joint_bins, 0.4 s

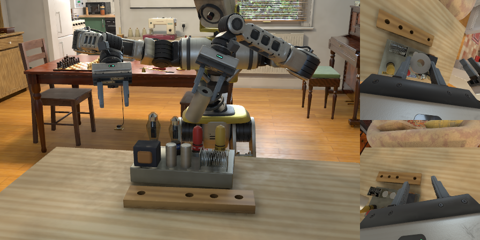R joints 126 70 -117 107 -99 49 30, 550 -319 1069, 73 15 -67, 21 -98 0, 57. L joints 90 8 -62 81 -108 89 70, 522 -69 1086, 36 -38 -86, -4 -92 39, 46. Torso joints 374. Camera 1592 -98 1355, -95 -4 -31, -3 100 -1

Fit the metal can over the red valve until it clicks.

128 128 128 128 128 128 128 131 138 131 120 158 120 132 106 84 128
